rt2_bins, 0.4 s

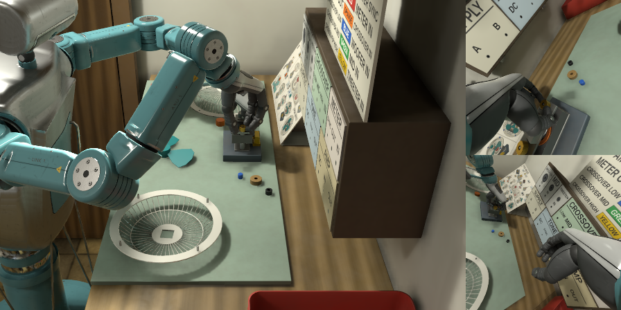R 601 -212 1137, 0 0 -100, 79 62 0, 24, tips 15 28 124, 24 66 125, 6 66 126. L 615 174 900, 0 0 -100, -89 45 0, 5, tips 21 -33 107, 18 -61 109, 6 -45 63. Base. Camera 573 -1144 1671, 1 84 -54, 100 -1 1

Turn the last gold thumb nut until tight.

0 128 128 128 128 128 128 192 128 128 128 128 128 128 128 128 128 128 127 127 129 129 142 235 128 147 138 124 108 141 128 128 128 128 128 128
